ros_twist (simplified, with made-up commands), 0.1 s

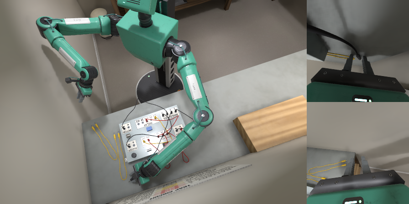R 615 -153 211, 65 -27 -71, -39 -92 0, 22. L 825 353 16, 59 -39 -70, 56 83 1, 29. Base. Camera 650 506 1033, -28 -28 -92, -54 84 -10

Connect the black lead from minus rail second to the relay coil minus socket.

right_twist: {linear: {x: 0.000, y: 0.000, z: 0.000}, angular: {x: 0.00, y: 0.00, z: 0.00}}
right_gripper: {position: 0.022}
left_twist: {linear: {x: 0.000, y: 0.000, z: 0.000}, angular: {x: 0.00, y: 0.00, z: 0.00}}
left_gripper: {position: 0.029}
cmd_vel: {linear: {x: 0.000, y: 0.000}, angular: {z: 0.00}}
